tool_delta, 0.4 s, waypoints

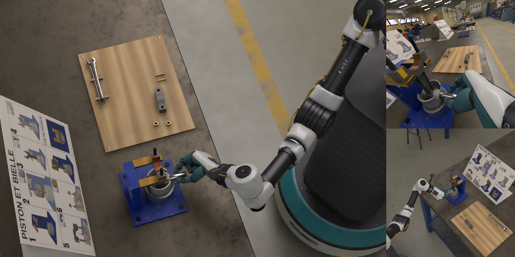R 10 1680 681, -72 67 -19, -26 0 97, 4, tips 15 34 124, 15 61 125, 7 45 63, -10 42 56, -22 42 51. Base. Camera 1751, 3 90 44, 100 -3 0

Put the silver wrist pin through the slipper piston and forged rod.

R507499507500500500496t503515495i502485495m500500500r500501499l500500500 B500500500
